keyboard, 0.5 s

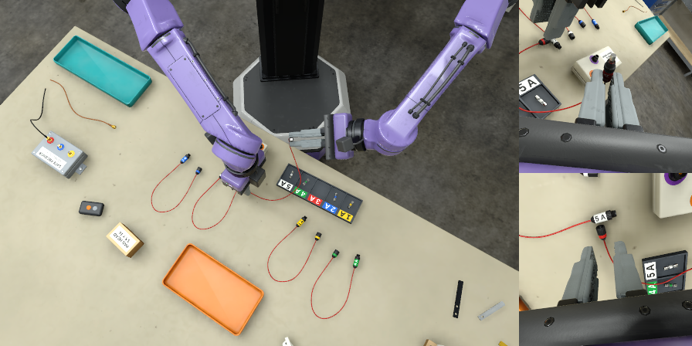R -78 897 310, 2 100 -2, 55 1 83, 22. L 33 840 394, -92 37 13, -4 -42 91, 9. Camera 955, -5 93 35, 100 6 0

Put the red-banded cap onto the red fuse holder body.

R> a1 f8 L> x9
